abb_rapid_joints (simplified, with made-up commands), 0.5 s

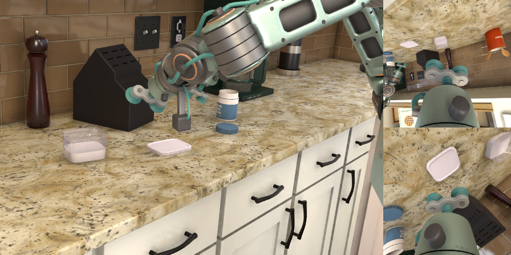R joints 151 -13 -24 108 -28 -16 59, 600 -292 1124, 48 -2 -88, 71 59 38, 40. L joints 152 1 -22 96 -59 -12 -54, 634 202 1235, 55 -60 -58, 83 41 37, 40. Torso joints 686. Camera 445 1093 1475, 11 -95 -30, -99 -13 7
T_ROB_R: MoveAbsJ [151.1,-13.4,-24.3,108.1,-27.6,-15.6,59.4], v10, fine, tool0;
T_ROB_R: g_MoveTo 40.0;
T_ROB_L: MoveAbsJ [151.9,1.3,-22.0,95.8,-58.9,-12.1,-54.3], v10, fine, tool0;
T_ROB_L: g_MoveTo 40.0;
Set_torso [686.3];

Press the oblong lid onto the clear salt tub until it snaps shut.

T_ROB_R: MoveAbsJ [147.1,-12.5,-19.1,103.5,-22.4,-15.1,48.8], v100, fine, tool0;
T_ROB_L: MoveAbsJ [145.1,2.4,-9.2,91.1,-49.8,-5.2,-20.7], v200, fine, tool0;
